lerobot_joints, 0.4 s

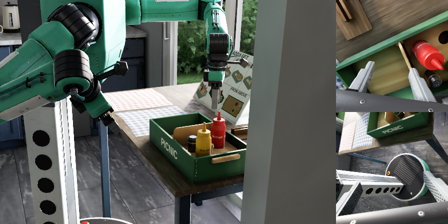R joints -48 44 71 125 124 -109 -25, 219 -466 293, 10 74 -66, 62 -57 -54, 110. L joints 92 17 -103 104 88 -78 81, 501 -13 183, 1 1 -100, -10 -99 -1, 62. Torso joints 703. Base. Camera 477 -1405 630, -10 94 -33, 99 11 1
{"right_j1.pos": -47.5, "right_j2.pos": 43.7, "right_j3.pos": 71.1, "right_j4.pos": 125.1, "right_j5.pos": 124.0, "right_j6.pos": -109.2, "right_j7.pos": -24.7, "right_grip.pos": 100, "left_j1.pos": 92.4, "left_j2.pos": 16.7, "left_j3.pos": -103.4, "left_j4.pos": 104.1, "left_j5.pos": 88.2, "left_j6.pos": -77.6, "left_j7.pos": 81.5, "left_grip.pos": 57, "t1.pos": 703.4, "forward.pos": 0.0, "left.pos": 0.0, "turn_left.pos": 0.0}

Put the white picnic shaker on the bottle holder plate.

{"right_j1.pos": -47.5, "right_j2.pos": 43.9, "right_j3.pos": 71.3, "right_j4.pos": 125.1, "right_j5.pos": 124.3, "right_j6.pos": -109.3, "right_j7.pos": -24.5, "right_grip.pos": 100, "left_j1.pos": 93.1, "left_j2.pos": 20.7, "left_j3.pos": -104.1, "left_j4.pos": 101.0, "left_j5.pos": 89.1, "left_j6.pos": -77.3, "left_j7.pos": 91.7, "left_grip.pos": 57, "t1.pos": 701.3, "forward.pos": 0.0, "left.pos": 0.0, "turn_left.pos": 0.0}
